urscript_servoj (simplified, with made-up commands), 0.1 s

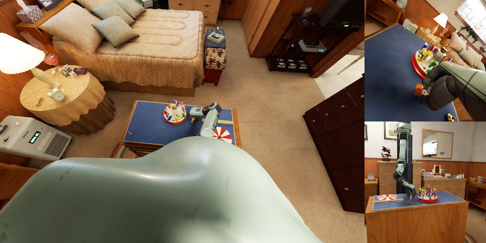R joints 2 25 53 41 -80 -95, 592 123 809, 0 6 -100, 8 99 6, 11, tips 19 40 148, 31 71 150, 8 71 150, -13 49 75. Torso joints 762. Base. Head 21 62. Camera 69 23 1726, 45 17 -88, 37 -93 0
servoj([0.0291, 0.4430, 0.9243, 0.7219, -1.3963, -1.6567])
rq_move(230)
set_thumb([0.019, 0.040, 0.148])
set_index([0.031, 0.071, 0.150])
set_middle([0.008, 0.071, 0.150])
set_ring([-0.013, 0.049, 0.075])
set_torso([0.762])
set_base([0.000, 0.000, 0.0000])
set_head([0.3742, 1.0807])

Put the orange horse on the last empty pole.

rq_move(255)
set_thumb([0.020, 0.050, 0.146])
set_index([0.030, 0.065, 0.148])
set_middle([0.008, 0.067, 0.148])
set_ring([-0.013, 0.049, 0.073])
set_base([0.000, 0.000, 0.0001])
set_head([0.3724, 1.0812])
